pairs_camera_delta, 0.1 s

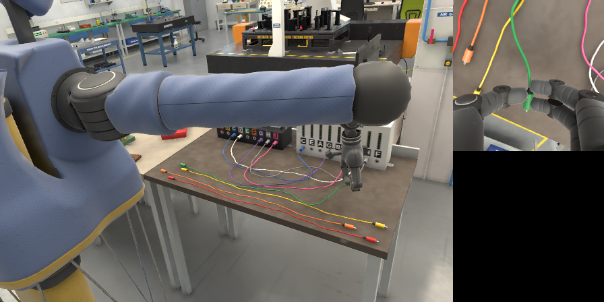R 447 123 1173, 20 87 45, 8 -48 88, 3, tips 0 -13 158, 15 11 158, -15 13 160. Base. Camera 779, -10 -88 -47

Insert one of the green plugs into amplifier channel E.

position x=-16 y=-21 z=+44 rotation rx=+0.5 ry=-8.4 rz=-4.6 grip=-3 thumb thumb_x=+0 thumb_y=+23 thumb_z=-17 index index_x=+0 index_y=-17 index_z=-10 middle middle_x=+0 middle_y=-20 middle_z=-12 | base forward=+0 left=+0 turn_left=+0.0
